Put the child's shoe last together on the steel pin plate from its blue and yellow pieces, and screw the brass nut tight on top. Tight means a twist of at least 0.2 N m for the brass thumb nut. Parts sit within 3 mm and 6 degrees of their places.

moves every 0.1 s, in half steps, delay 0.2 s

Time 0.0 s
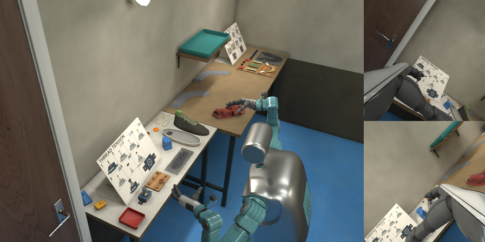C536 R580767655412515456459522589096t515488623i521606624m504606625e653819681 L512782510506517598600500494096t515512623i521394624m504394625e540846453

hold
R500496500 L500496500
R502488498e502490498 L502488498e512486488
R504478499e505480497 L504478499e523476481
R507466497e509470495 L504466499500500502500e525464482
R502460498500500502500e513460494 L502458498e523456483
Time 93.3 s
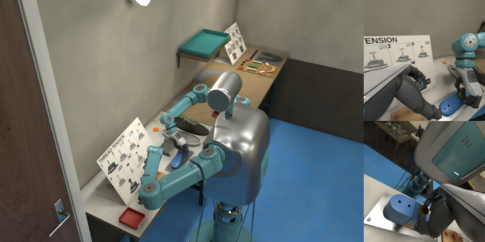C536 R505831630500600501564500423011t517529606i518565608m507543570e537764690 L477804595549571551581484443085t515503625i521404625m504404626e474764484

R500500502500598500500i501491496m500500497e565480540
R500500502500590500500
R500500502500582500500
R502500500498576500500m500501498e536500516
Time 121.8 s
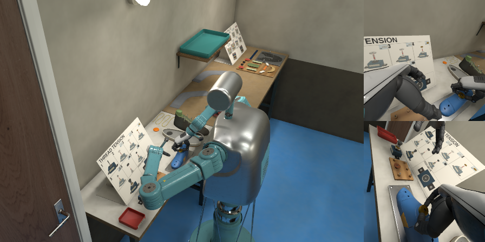C536 R505832630500600500401500483012t518528607i517565608m506545563e567786698 L477804595549571551581484443085t515503625i521404625m504404626e474764484

R500500500500406500500e492434525
R498498500498410500500m500499502
R498498502498412500500m500499506
R498498500498412500500i500500499
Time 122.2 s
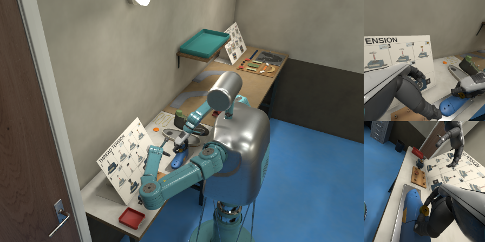C536 R505832630500600501427500431016t518526607i517568608m506545563e566774703 L477804595549571551581484443085t515503625i521404625m504404626e474764484

R498500500500412500500m500500506
R498500498500404500500m500500506
R500500498500396500500
R500500498500394500500m500500503
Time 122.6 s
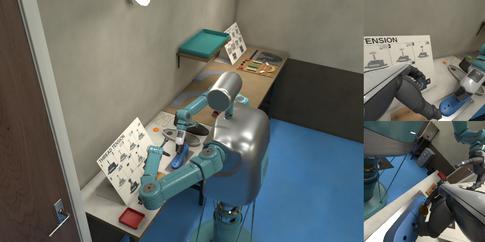C536 R504832630500600501485500401016t518526607i517568608m506544570e556772700 L477804595549571551581484443085t515503625i521404625m504404626e474764484

R502500498500396498500e419498447
R502500498502396498500
R502500498502394500500e424488440
R502500498502394500500e428480439
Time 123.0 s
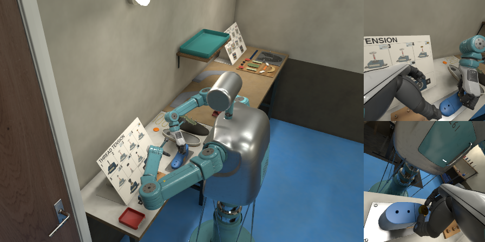C536 R505832630500600499558499419015t518526607i517568607m506543574e539772689 L477804595549571551581484443085t515503625i521404625m504404626e474764484

R502500500502408500500
R500500502502446500500
hold
hold
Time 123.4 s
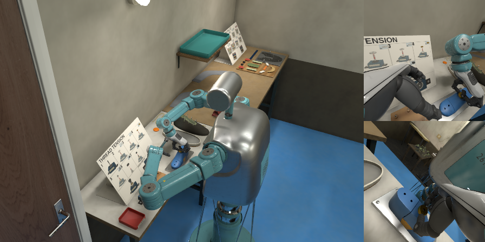C536 R505832629500600499597500475016t518525607i517568607m506543574e529769679 L477804595549571551581484443085t515503625i521404625m504404626e474764484

R502502500502500500500
Rt500504499i500496500
R500500500500502500500t500505499i500495500
R500502500500506500500
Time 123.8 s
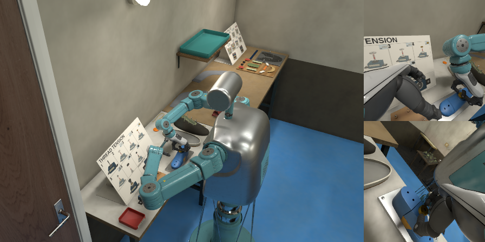C536 R505832630500600500598500478016t518525607i517568607m506543574e529769679 L477804595549571551581484443085t515503625i521404625m504404626e474764484

R502502500500508500500t500499500i500499500
R502500500500512500500t501508497i502491496m500500498
R500500500500516500500t501517492i503484491m500500497
R500500500500530500500t502523488i504481488m500500497
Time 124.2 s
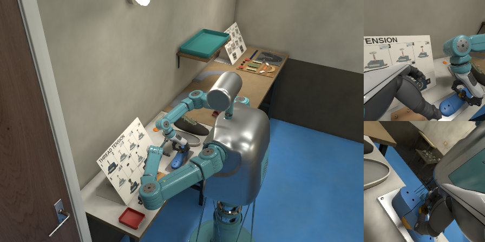C536 R505832630500600500596500474012t517527607i518565608m506543574e529770680 L477804595549571551581484443085t515503625i521404625m504404626e474764483

R500500500500560500500m500500497e533500535
R500500500500588500500t503524488i504479488m500500497
R500500502500600500500m500500497
R500502502500602500500i504479487m500500497e572502557
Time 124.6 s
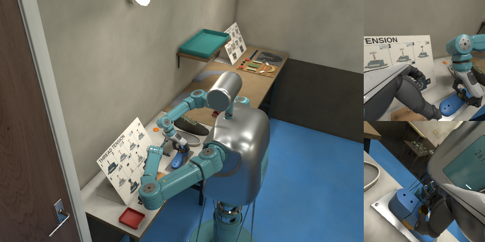C536 R505832630500600500587500450011t517528607i518564607m506544571e533770684 L477804595549570551581484443085t515503625i521404625m504404626e474764484

R502502502500602500500
R502502502498602500500m500500497
R500502502498602500500e573490541
R502502502500602500500
